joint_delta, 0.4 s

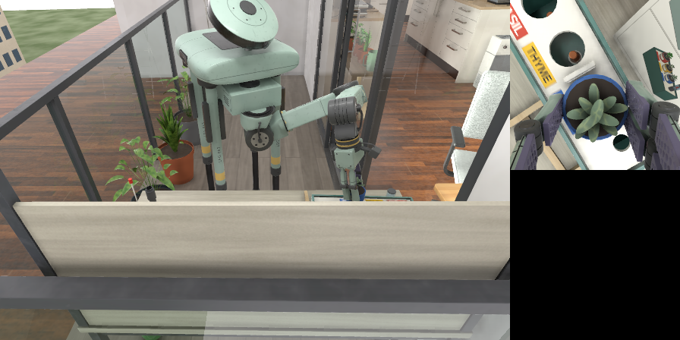R joints -73 111 65 111 78 100 -75, 675 114 190, 25 15 -96, 53 -85 0, 54. Torso joints 619. Base. Camera 1230 -437 807, -74 31 -59, 40 92 -3

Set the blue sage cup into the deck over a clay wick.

R492470541545536466479491
